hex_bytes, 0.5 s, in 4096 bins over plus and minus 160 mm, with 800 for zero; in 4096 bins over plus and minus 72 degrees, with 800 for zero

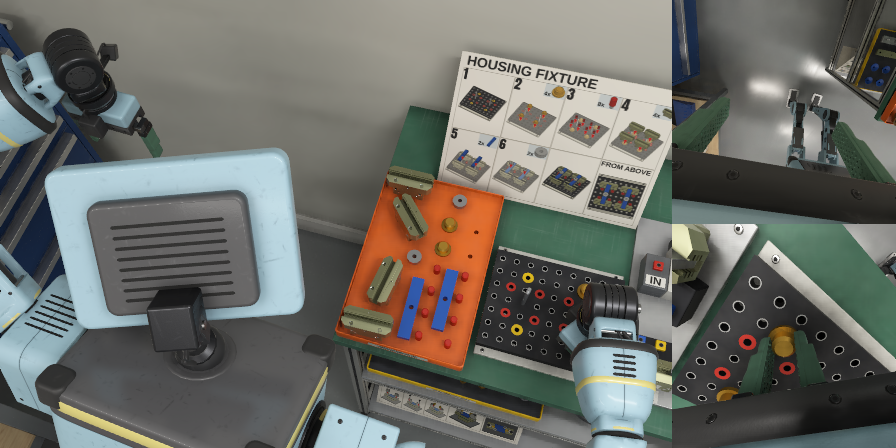R 352 1253 365, 0 100 1, -82 0 -57, 23. L -438 933 644, 0 100 0, 94 0 -35, 110. Base. Camera 1294, -7 89 45, 100 8 0

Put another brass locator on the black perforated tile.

800800808800800800A7F800800800800800800000800800800
